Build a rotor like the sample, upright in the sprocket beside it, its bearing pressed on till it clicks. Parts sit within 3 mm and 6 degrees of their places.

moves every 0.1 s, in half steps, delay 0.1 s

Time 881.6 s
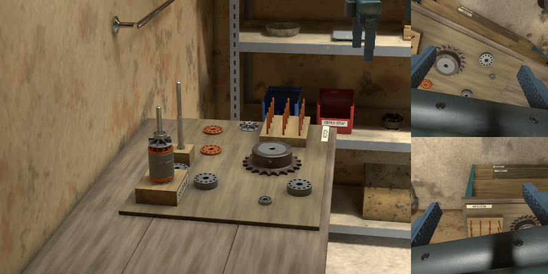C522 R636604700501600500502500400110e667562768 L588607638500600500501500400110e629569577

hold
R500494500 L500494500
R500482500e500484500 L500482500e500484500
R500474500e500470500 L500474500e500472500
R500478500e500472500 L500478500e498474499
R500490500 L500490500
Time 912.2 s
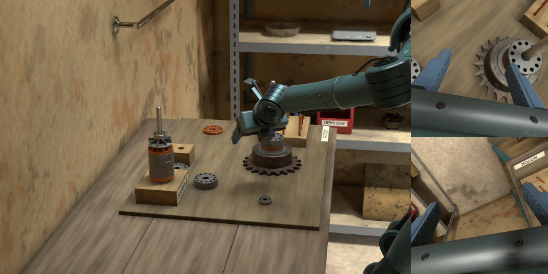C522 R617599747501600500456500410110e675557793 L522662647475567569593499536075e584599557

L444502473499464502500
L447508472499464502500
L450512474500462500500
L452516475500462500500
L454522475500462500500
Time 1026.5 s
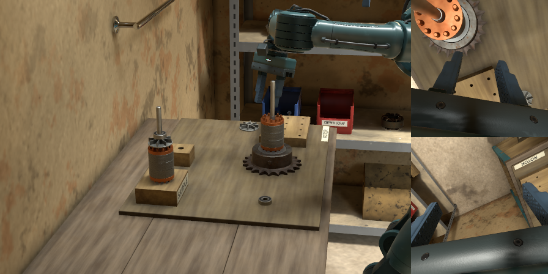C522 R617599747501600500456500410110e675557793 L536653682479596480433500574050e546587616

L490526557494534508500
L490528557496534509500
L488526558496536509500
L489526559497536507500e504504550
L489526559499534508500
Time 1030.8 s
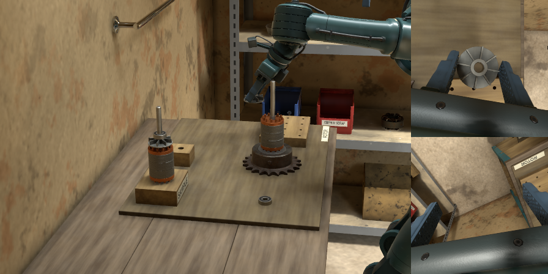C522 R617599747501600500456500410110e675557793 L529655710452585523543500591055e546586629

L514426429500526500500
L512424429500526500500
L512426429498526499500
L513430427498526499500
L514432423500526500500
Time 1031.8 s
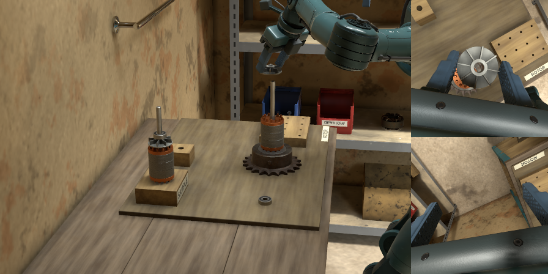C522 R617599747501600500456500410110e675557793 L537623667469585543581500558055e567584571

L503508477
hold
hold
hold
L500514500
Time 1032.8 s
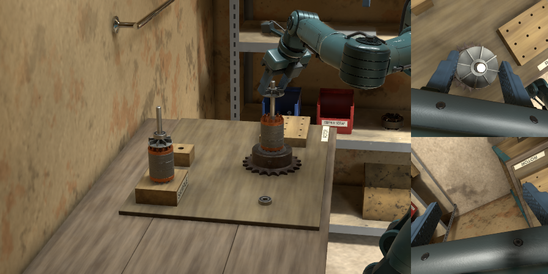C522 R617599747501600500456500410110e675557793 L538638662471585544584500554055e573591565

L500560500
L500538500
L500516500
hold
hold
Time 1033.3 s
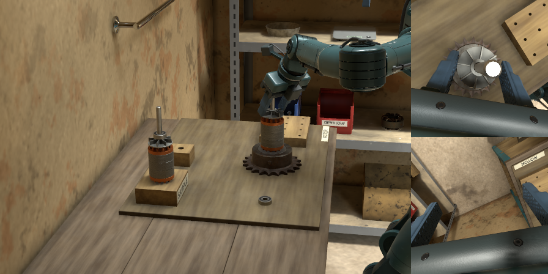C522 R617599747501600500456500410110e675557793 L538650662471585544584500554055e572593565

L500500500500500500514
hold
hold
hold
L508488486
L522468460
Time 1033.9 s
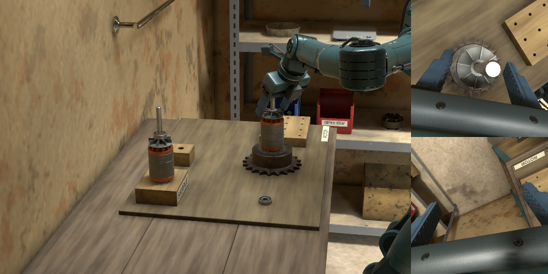C522 R617599747501600500456500410110e675557793 L538650662471585544584500554069e572593565

L521476433495494496477
L506516413487486490500
L487546405482482486500
L479560403480480485500
L478564405481480483500
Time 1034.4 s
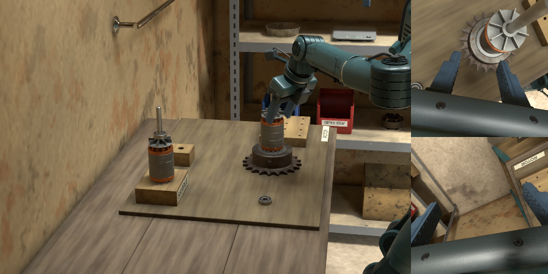C522 R617599747501600500456500410110e675557793 L539650644473590535579499561046e586599556

L478562405481480483500
L478562405481480483500
L480562406482478481500
L481556413484480482500
L484546427487484485500
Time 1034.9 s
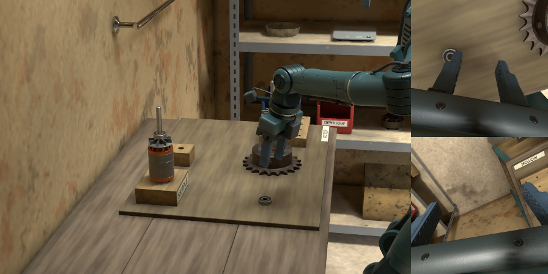C522 R617599747501600500456500410110e675557793 L533668617485598514565499576046e591601553

L490532452491490490500
L495514481
hold
hold
hold
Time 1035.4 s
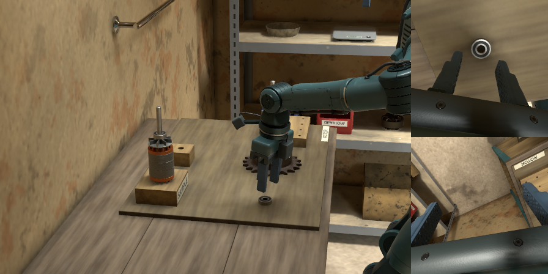C522 R617599747501600500456500410110e675557793 L531675606492599507559499581046e590601554

hold
L495524507
L491550511
L492554508
L497542503500498500500
L500522500
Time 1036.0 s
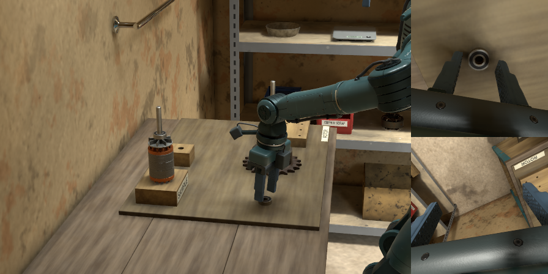C522 R617599747501600500456500410110e675557793 L529684608492599507559499581046e585600556

hold
L500500500
hold
L502500501500500500460
L502500501500500500460
L500500500500500500460
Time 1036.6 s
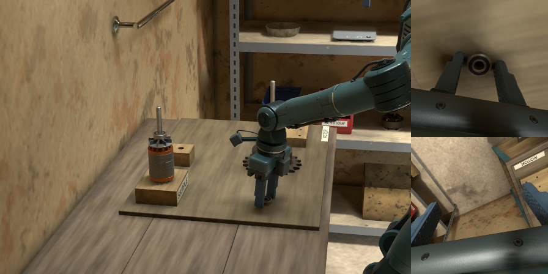C522 R617599747501600500456500410110e675557793 L529686608492599507558499581038e584600557

L500500500500500500467
hold
hold
L499494502
L500464504
L500432511
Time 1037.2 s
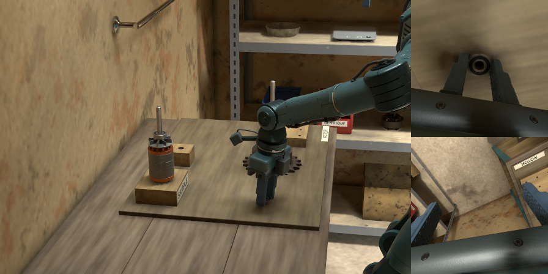C522 R617599747501600500456500410110e675557793 L530685608492599507558499581030e584600557

L503416528
L508412547
L509412559
L509414563
L509416563
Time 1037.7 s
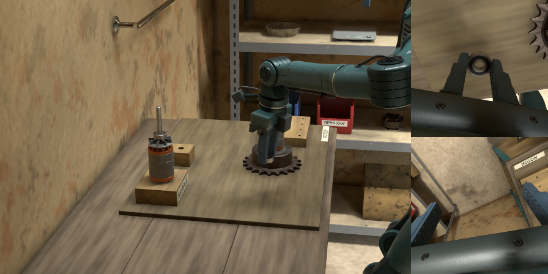C522 R617599747501600500456500410110e675557793 L531661619491599507558500581030e584599557

L511418564
L510418566e457472533
L509418565e455462537
L509418565
L511422570
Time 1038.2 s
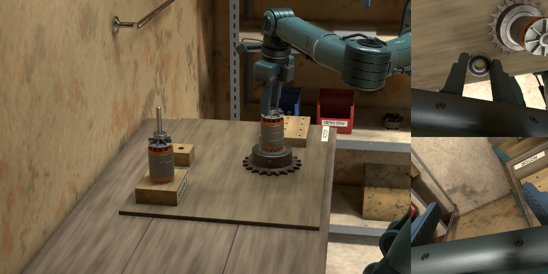C522 R617599747501600500456500410110e675557793 L534638637491599506558500581030e573592565

L513434580
L512450586
L513480580
L509506563
L506510536
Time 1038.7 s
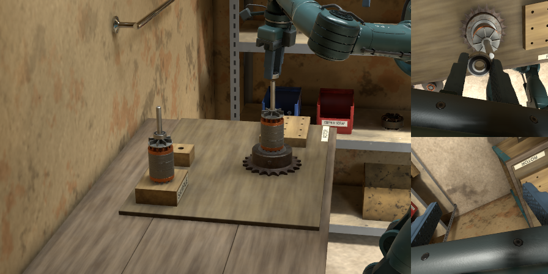C522 R617599747501600500456500410110e675557793 L538626659492599506558500581030e560582581

Le498494505
L500500500
hold
L498502499
L498514499
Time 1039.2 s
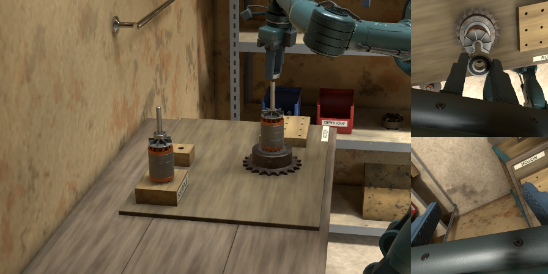C522 R617599747501600500456500410110e675557793 L538627661492599506558500581030e558580584

L499528497499500502500
L501542498
L501556498
L500568500
L500570500
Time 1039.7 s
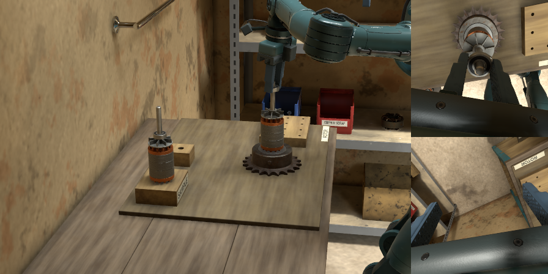C522 R617599747501600500456500410110e675557793 L538637661491599506558500581030e558584584

L500554500e497512501
L500532500
L500512500
hold
L500500500
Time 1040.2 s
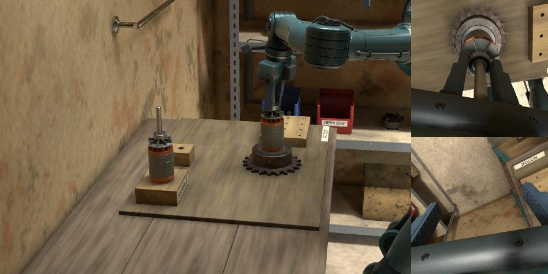C522 R617599747501600500456500410110e675557793 L538648661491599506558500581030e557587584

hold
L500500500498500499510
hold
L500500500500500500500
hold
L500498500
L493486506
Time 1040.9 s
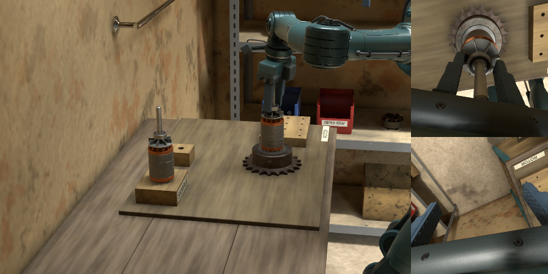C522 R617599747501600500456500410110e675557793 L538648661491599506558501581040e557587584

L487476510503500499500
L490482507
hold
hold
L500500500500500500475
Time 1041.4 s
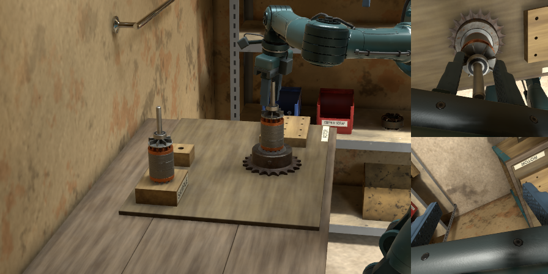C522 R617599747501600500456500410110e675557793 L537644662492599507558499581040e557586585

hold
hold
hold
hold
hold
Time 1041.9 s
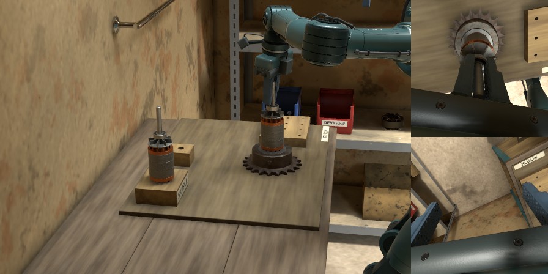C522 R617599747501600500456500410110e675557793 L537644662492599507558499581015e557586585

L500502500
L500510500
L500518500
L500520500
L500526500
L500536500
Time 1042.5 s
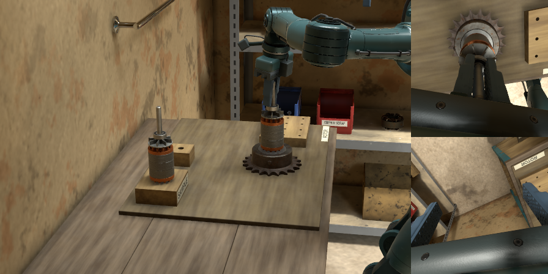C522 R618599747500600500456500410110e675557793 L537645663491599507558500581015e557587585

L500542500
L499544497
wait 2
L501538498
L501518498
L499496497499500497525
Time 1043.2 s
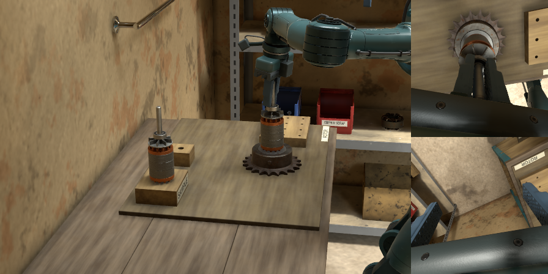C522 R618599747500600500456500410110e675557793 L537645663490599507558500581015e557587585

L500490500
hold
hold
hold
hold
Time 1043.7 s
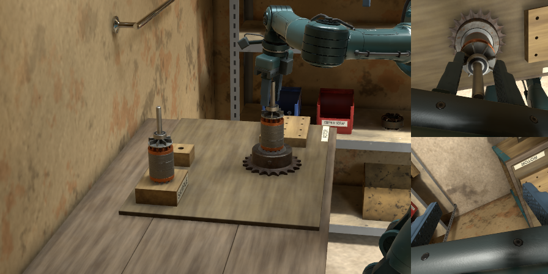C522 R617599747501600500456500410110e675557793 L537644662492599506558500581040e557587585

L500502500
L506514496
L513524490
L510518493
L503506497
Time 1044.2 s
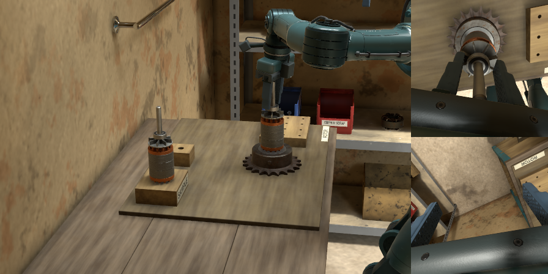C522 R617599747501600500456500410110e675557793 L538647661491599507558500581040e557588584

hold
hold
L500500500500500500460
hold
hold
hold
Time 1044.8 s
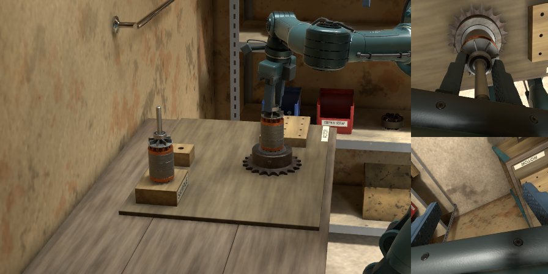C522 R617599747501600500456500410110e675557793 L538648661492599507558500581031e557588583

hold
L500498500
L500496500
hold
hold
L500496500500500500522
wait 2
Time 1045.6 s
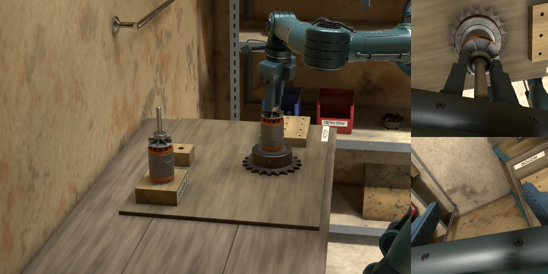C522 R617599747501600500456500410110e675557793 L538647661491599507558500581034e557588583

L500500500
hold
hold
L500482500500500500518e502486501
L500450500
